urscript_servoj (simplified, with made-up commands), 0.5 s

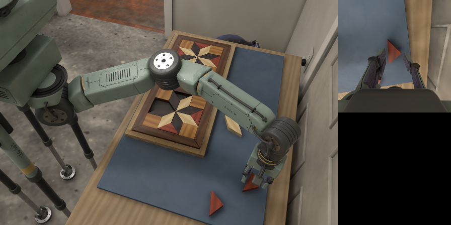R joints -32 105 96 62 -106 -92 -106, 870 6 64, 0 1 -100, 97 -24 0, 46. Torso joints 609. Base. Camera 735 -426 878, -19 58 -79, 95 31 0
servoj([-0.5517, 1.8388, 1.6837, 1.0788, -1.8546, -1.6028, -1.8490])
rq_move(157)
set_torso([0.609])
set_base([0.000, 0.000, 0.0000])

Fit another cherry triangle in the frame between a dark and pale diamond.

servoj([-0.5589, 1.8139, 1.6889, 1.0980, -1.8351, -1.5806, -1.8585])
